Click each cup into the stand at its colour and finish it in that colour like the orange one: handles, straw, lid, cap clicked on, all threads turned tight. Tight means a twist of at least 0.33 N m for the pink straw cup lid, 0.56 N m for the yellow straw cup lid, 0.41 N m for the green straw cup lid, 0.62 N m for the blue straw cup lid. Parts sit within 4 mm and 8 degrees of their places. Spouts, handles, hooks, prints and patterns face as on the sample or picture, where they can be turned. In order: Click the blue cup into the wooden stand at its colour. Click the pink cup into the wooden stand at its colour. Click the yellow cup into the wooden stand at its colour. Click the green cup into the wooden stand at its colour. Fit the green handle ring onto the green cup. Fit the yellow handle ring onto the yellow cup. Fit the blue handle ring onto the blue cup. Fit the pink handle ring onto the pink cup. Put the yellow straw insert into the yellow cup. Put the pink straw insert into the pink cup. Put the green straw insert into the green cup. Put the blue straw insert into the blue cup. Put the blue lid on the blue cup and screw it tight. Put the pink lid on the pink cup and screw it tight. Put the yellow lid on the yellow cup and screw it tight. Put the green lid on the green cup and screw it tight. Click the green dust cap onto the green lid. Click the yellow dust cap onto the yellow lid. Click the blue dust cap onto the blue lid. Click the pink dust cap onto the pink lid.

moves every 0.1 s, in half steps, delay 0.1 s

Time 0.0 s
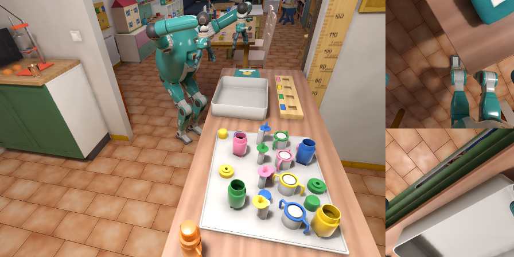C537 R507612558499600500573500569126t500425646i512574647m488574647e436566576 L576614652500600499427499432126t500575645i512426647m488426647e596569723

hold
R500494500 L500494500
R500482500e500500494 L500482500e508506494
R499466501499500499500e501492493 L499468501499500499500e511504491
R499456501e500480497 L500458500e507492493
R499446501e504474499 L499448501e501484490
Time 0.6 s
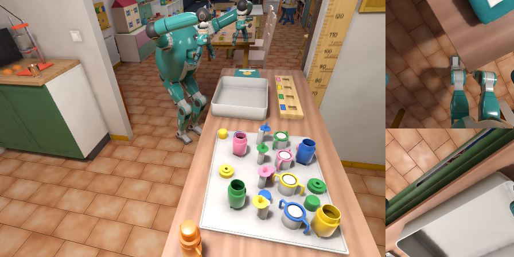C537 R507606558500600500573500569126t500425646i512574647m488574647e436565575 L576609652501600498427499432126t500575645i512426647m488426647e597569722

R499444501e504466501 L497446500e498474493
R500450500499500499500e501462504 L499450501499500499500e496468496
R500456500e500462506 L499456501e496468499
R499456501e502460507 L499458501e494464500
R499454501e502456510 L500456500e490460502
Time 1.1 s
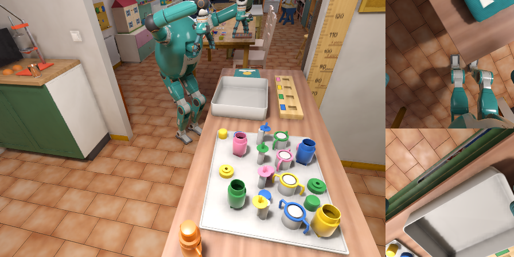C537 R506591559501600499573500569126t500425646i512574647m488574647e436556576 L575594652501600498427499432126t500575645i512426647m488426647e597562720

R499458501e500456511 L500456500e489460503
R500458500e502456513 L499458501e486462503
R500456500e503456517 L500456500e485460505
R500466500e503462517 L500466500e483466503
R501478499e507470518 L501478499e483474503
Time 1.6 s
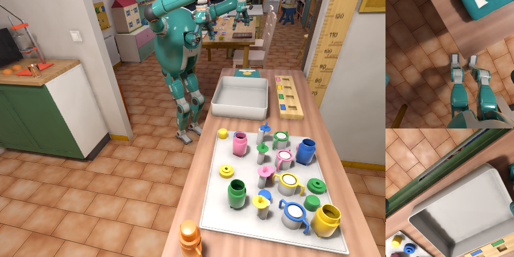C537 R506579559501600499573500569126t500425646i512574647m488574647e437544579 L576582652501600497427499431126t500575645i512426647m488426647e593551721

R504486496501500501500e510474521 L503486497501500501500e479478505
R504506496503500503500e513492513 L504502496503500503500e489498497
R504514496e507506501 L504510496
hold
R500490500 L500492500
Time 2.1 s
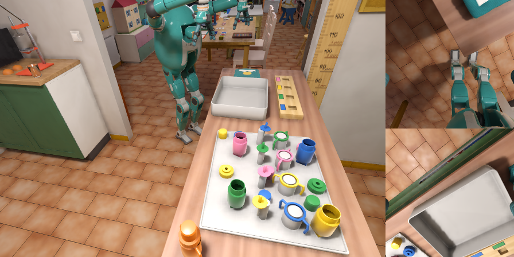C537 R507580558499600501573500569126t500425646i512574647m488574647e440540583 L576582652499600500427499431126t500575645i512426647m488426647e590548721

hold
hold
E488507
E463524
E429545
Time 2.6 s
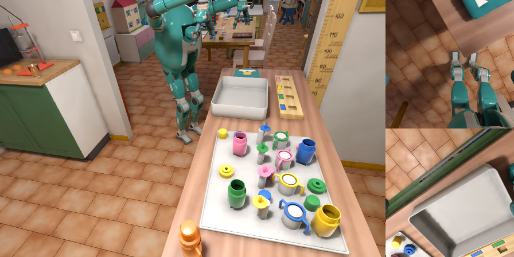C537 R507578558499600500573500569126t500425646i512574647m488574647e440540583 L576581652500600499427499432126t500575645i512426647m488426647e590548721

E398565
E378577
E375579
E389570
E418552
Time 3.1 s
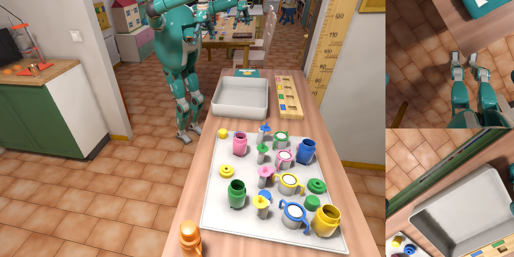C537 R507578558499600500573500569126t500425646i512574647m488574647e439540583 L576581652500600499427499432126t500575645i512426647m488426647e590548721

hold
hold
hold
hold
hold
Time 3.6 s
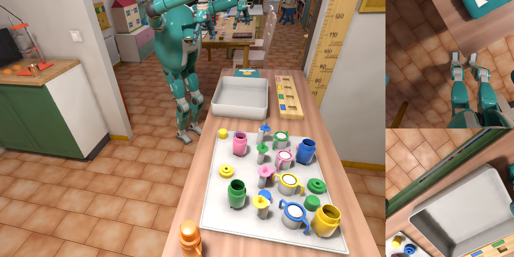C537 R507578558499600500573500569126t500425646i512574647m488574647e439540583 L576581652500600499427499432126t500575645i512426647m488426647e590548721

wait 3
B500499501
B500497503
B500494505
B500492507
B500491509
B501489511
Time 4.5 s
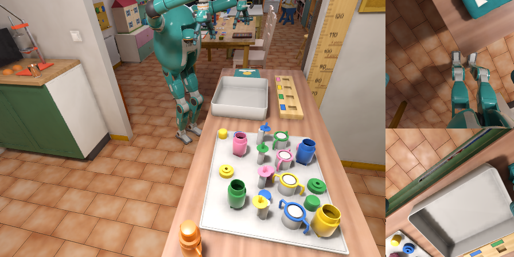C537 R507578557499600500572500570126t500425646i512574647m488574647e440540580 L575581652500600499428499430126t500575645i512426647m488426647e587548721

B501487513
B501486514
B500484516
B500482517
B501480519
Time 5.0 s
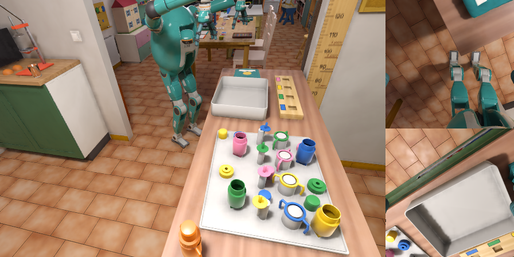C537 R510578554499600500568500573126t500425646i512574647m488574647e441540574 L573581652500600499432499427126t500575645i512426647m488426647e582548722

B501478521
B501477523
B501475524
B502474525
B502473527
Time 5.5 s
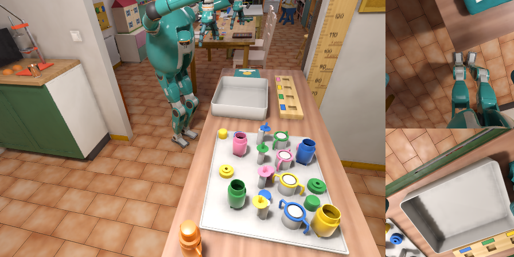C537 R514578550499600500562500578126t500425646i512574647m488574647e443540564 L568581652500600499438499422126t500575645i512426647m488426647e572548723

B502471528
B501470529
B501469530
B502467532
B502466533
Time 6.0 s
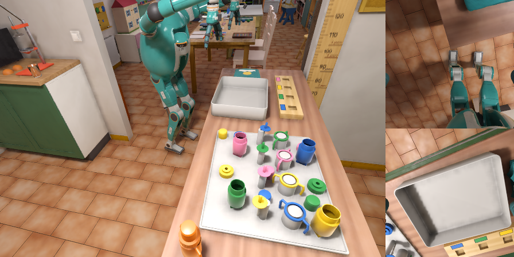C537 R519578544499600500553500585126t500425646i512574647m488574647e448540550 L563581652500600499447499415126t500575645i512426647m488426647e559548722

B502465534
B502464535
B502463536
B502463536
B503462537
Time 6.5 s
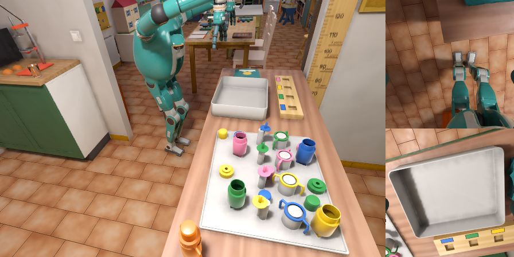C537 R527578538499600500541500591126t500425646i512574647m488574647e455540535 L556581651501600499458499409126t500575645i512426647m488426647e543548720

B503461537
B502461538
B502461538
B503460539
B503460539
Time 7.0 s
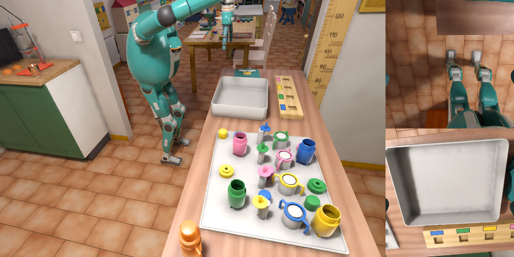C537 R536578532499600500528500596126t500425646i512574647m488574647e466540519 L549581648501600499472499404126t500575645i512426647m488426647e526548715

B502460539
B502460539
B503459540
B503460539
B502460539
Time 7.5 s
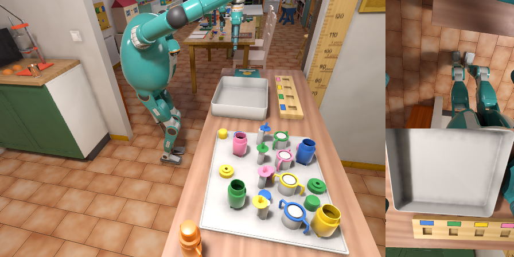C537 R547578528500600500513500599126t500425646i512574647m488574647e479540505 L541580645501600499487499401126t500575645i512426647m488426647e509548707

B502460538
B503461538
B503462538
B502462538
B502462537
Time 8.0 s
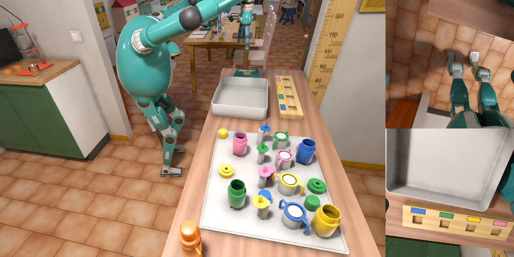C537 R558578526500600500498500600126t500425646i512574647m488574647e494540492 L535580640501600499501499400126t500575645i512426647m488426647e494548697

B502463535
B502464534
B502465534
B502466534
B502467532
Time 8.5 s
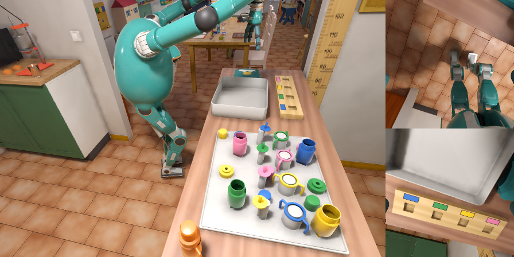C537 R568578525500600500485500599126t500425646i512574647m488574647e509540483 L530580635501600499515499401126t500575645i512426647m488426647e481548686

B502468531
B502469530
B501471529
B501472527
B501473525
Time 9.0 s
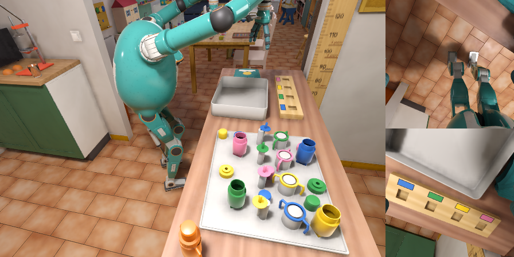C537 R577578525500600500473500596126t500425646i512574647m488574647e524540477 L526581630501600500527499404126t500575645i512426647m488426647e471548675

B501475524
B501477523
B501478521
B501480520
B501481518
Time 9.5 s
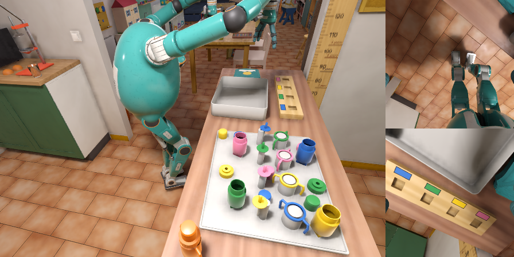C537 R584578526500600500464500593126t500425646i512574647m488574647e537540473 L523581626501600500536499407126t500575645i512426647m488426647e464548664

B501483516
B501485515
B501487513
B500489511
B500491509
